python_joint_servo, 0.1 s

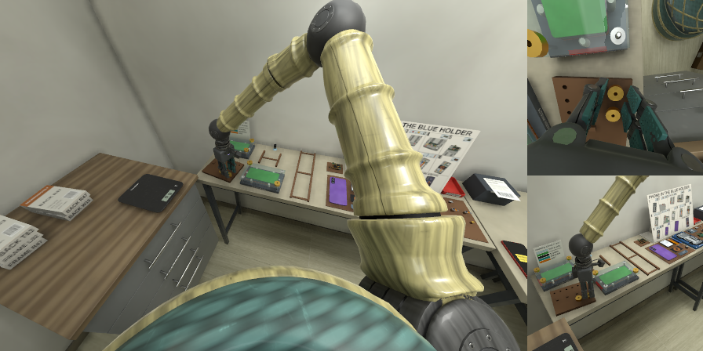R joints 121 13 33 95 -52 -46 20, 775 -63 52, 0 0 -100, -51 86 0, 35. Torso joints 664. Base. Head -19 46. Camera 126 -26 664, 66 -23 -72, -33 -95 0
arm.servo_j([2.116, 0.232, 0.579, 1.667, -0.911, -0.805, 0.345])
arm.gripper.move(0.035)
torso.move(0.664)
base.move(0.000, 0.000, 0.000)
head.move(-0.331, 0.802)

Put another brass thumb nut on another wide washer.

arm.servo_j([2.100, 0.226, 0.573, 1.666, -0.923, -0.786, 0.356])
head.move(-0.329, 0.802)
